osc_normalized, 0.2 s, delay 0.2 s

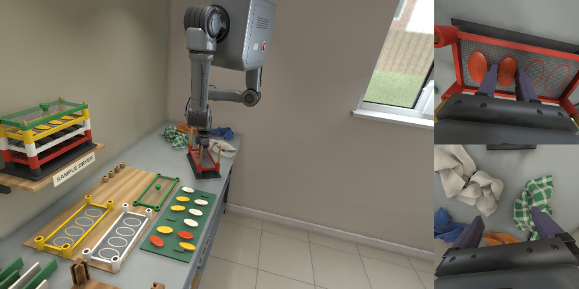R 339 -260 983, 0 0 -100, 57 82 0, 94. L 174 -76 859, 0 0 -100, -72 69 0, 37. Base. Camera -461 1052 1546, 39 -81 -43, -87 -48 11

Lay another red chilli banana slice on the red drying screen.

[0.000, 0.000, 0.000, 0.000, 0.000, 0.000, -1.00, 0.058, 0.260, 0.063, -0.003, -0.002, -0.069, 0.21, 0.000, 0.000, 0.000]
